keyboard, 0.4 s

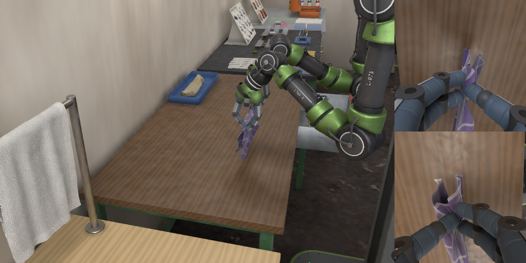R 217 570 1376, 0 100 0, 94 0 -34, 0, tips 0 -10 145, 12 3 146, -12 3 147. L 157 571 1181, 0 100 0, -96 0 30, 0, tips 0 12 144, 12 -2 146, -12 -2 145. Base. Camera 1585, -1 45 89, 100 3 0

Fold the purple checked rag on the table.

-
